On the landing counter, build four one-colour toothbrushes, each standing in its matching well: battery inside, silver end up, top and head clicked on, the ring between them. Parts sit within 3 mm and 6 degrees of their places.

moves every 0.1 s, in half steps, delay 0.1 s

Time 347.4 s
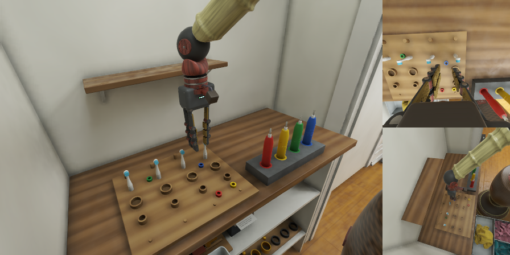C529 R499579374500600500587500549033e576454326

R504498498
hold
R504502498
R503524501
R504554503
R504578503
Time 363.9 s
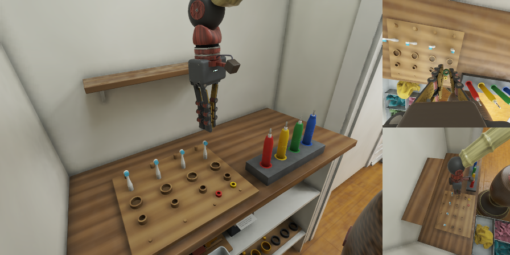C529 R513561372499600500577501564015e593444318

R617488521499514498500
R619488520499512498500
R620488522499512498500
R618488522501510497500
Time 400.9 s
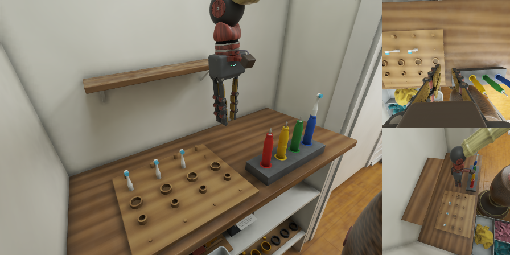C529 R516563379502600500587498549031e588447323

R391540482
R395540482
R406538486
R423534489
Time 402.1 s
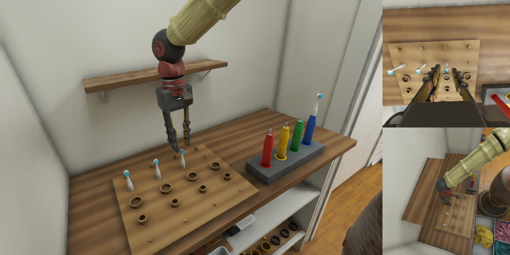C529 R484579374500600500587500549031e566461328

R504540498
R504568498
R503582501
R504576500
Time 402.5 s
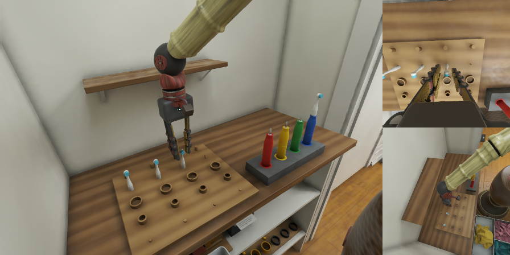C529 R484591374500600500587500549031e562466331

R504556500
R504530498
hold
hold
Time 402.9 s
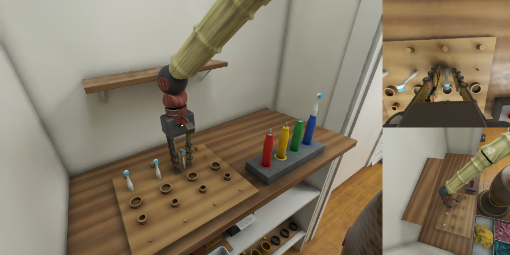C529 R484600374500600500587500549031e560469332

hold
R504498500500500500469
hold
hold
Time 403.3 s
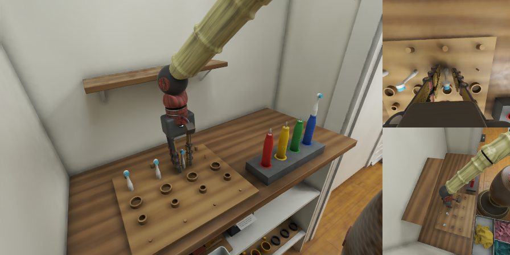C529 R484600374500600500587500549031e560469332

R502496499
hold
hold
hold
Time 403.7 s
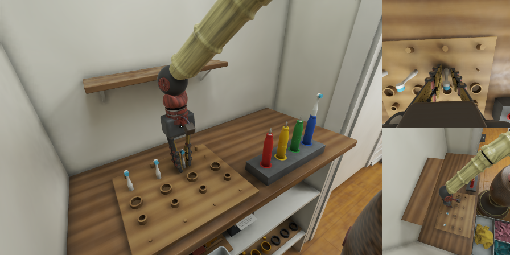C529 R484600374500600500587500549013e559469332

hold
hold
hold
hold
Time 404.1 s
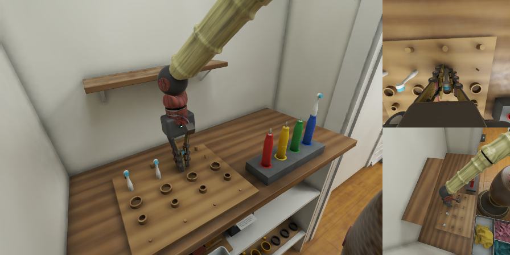C529 R484600374500600500587500549012e559469332

hold
hold
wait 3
R503494501
hold
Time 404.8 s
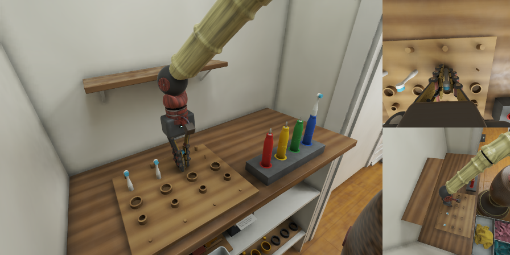C529 R484600374500600500587500549012e560469332

hold
hold
R504476498
R506456499
R525444501
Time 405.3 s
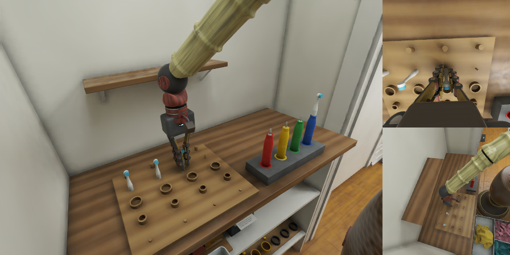C529 R484596374500600500587500549012e561467331

R551450504
R577450507
R598450510
R607450510
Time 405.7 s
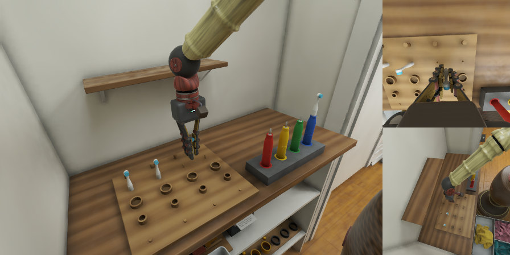C529 R498586375499600501587501549011e573458328

R611452508
R609452509499500498500
R609452509
R609452509
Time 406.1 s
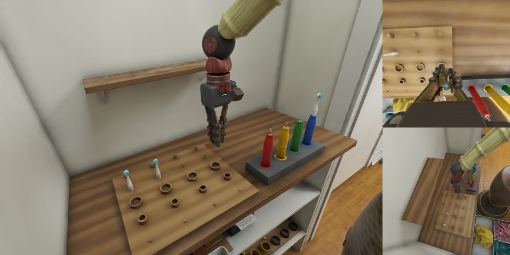C529 R522576377498600500587501549011e589448324

R609452509
R610452511
R610452511
R610452511
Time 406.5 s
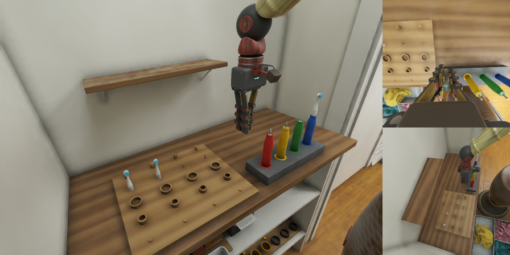C529 R541568379498600500587501549011e605442317

R609452509
R609452509499498498500
R609454509
R605456511
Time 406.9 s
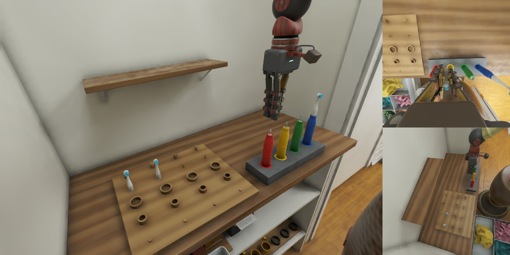C529 R566558381498600500587502550011e618438307

R598464510
R580482510
R563502507
R538518504
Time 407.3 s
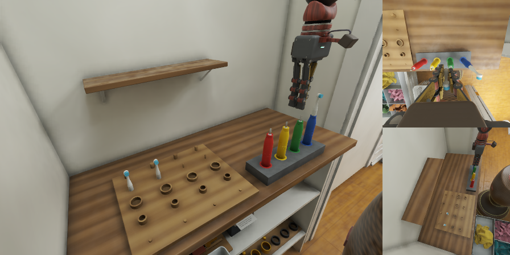C529 R579555382499600500587501550011e624437301

R519524502
R506518499
hold
hold
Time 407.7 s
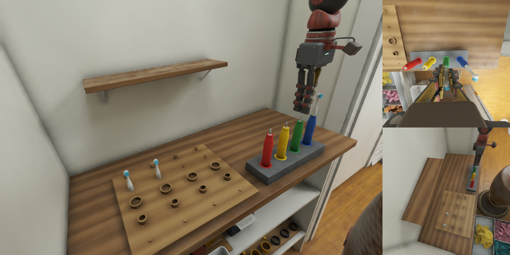C529 R582559382500600500587500550011e623437302

hold
hold
hold
hold
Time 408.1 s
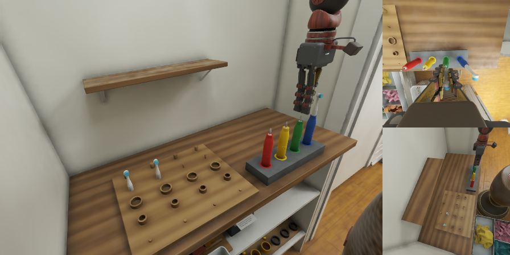C529 R582559382500600500587500550011e623437302

R502498499
R502498499
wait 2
R502500499501500497500
R500502500503500496500
R500508500
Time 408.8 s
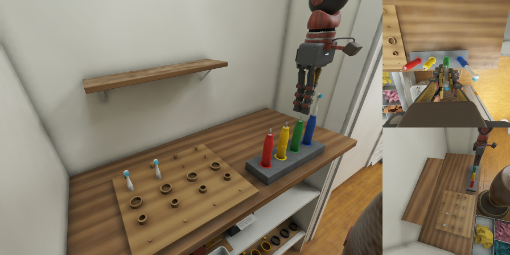C529 R581559382501600500587499550011e623437303

R502510499
R504514498
R504512498
hold
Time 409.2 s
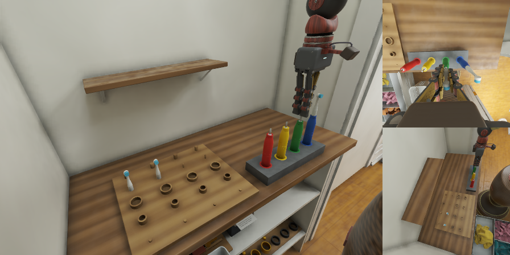C529 R581563382501600501587498550011e622438304

R502500499
hold
hold
R502508499
R502518499
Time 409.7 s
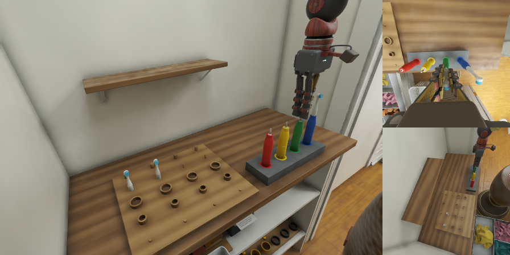C529 R581563382501600501587498550011e622438304

R504524498
R502522499
R504520498
R504516498
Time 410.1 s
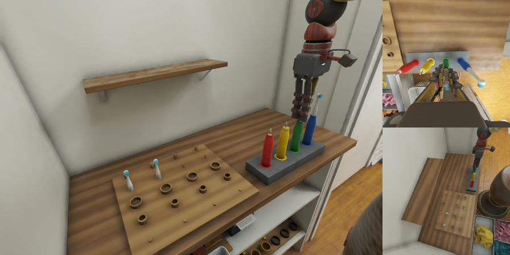C529 R581566382501600501587498550011e621438306

R504514498
R504512498
R503504496
R503494496
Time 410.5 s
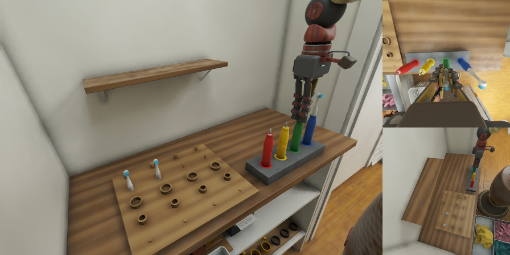C529 R581566382501600501587498550011e621438306

R504484498
R504476498
R504478498
hold
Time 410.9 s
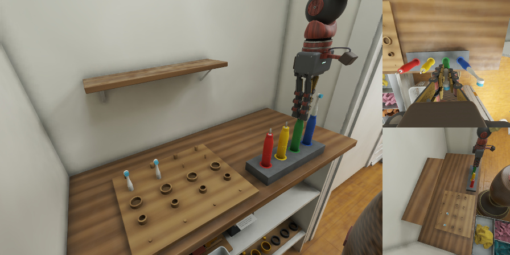C529 R581563382501600501587498550011e622438304

hold
hold
hold
hold
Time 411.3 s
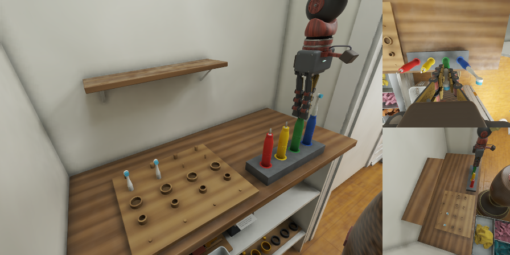C529 R581563382501600501587498550011e622438304

R502504499
R502512499
R502516499
R502510499
R504504498
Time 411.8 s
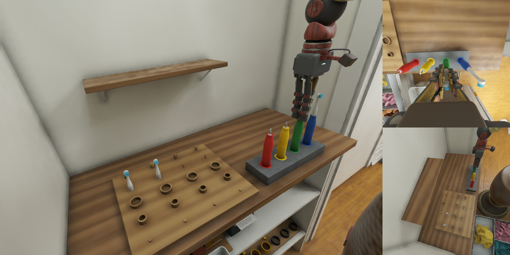C529 R581566382501600501587498550011e621438306

hold
hold
hold
R502500499500500500520
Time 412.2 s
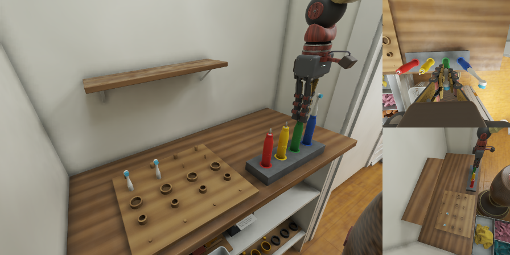C529 R581566382501600501587498550011e621438305

hold
hold
hold
hold
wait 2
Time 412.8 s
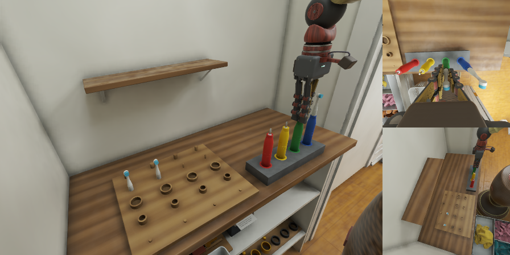C529 R581567382501600501587498550022e621438306

hold
hold
hold
R502468499
